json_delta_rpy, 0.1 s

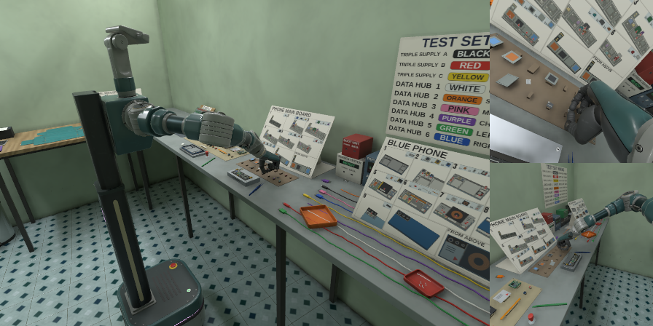R 539 -302 24, 5 4 -100, 100 -3 4, 0, tips 18 38 106, 19 55 108, 7 43 70, -10 41 62, -22 39 57. Base. Camera -192 -1189 565, 51 76 -39, 82 -58 -5

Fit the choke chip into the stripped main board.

{"arm": {"position": {"x": -13.4, "y": 9.4, "z": 2.5}, "grip": 0.01}}
